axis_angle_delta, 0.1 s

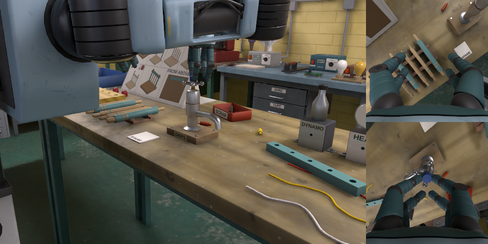R 462 -50 1037, 0 0 -100, 54 84 0, 14, tips 18 -15 131, 19 16 131, -19 10 130, -19 -10 130. L 403 210 1049, 32 -25 -91, -62 -79 0, 81, tips 18 48 131, 19 -48 131, -19 -48 131, -19 48 131. Base. Camera -170 -652 1174, 65 69 -30, 73 -68 1

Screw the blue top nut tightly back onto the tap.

right position: 0.0 0.0 0.1; rotation: -0.01 0.02 -1.00 3.3; gripper: 0.0; thumb: 0.0 0.9 -0.4; index: 0.0 -1.2 -0.5; middle: 0.0 -0.8 -0.4; ring: 0.0 0.8 -0.4
left position: 0.0 0.0 0.0; gripper: 8.1; thumb: 0.0 0.0 0.0; index: 0.0 0.0 0.0; middle: 0.0 0.0 0.0; ring: 0.0 0.0 0.0
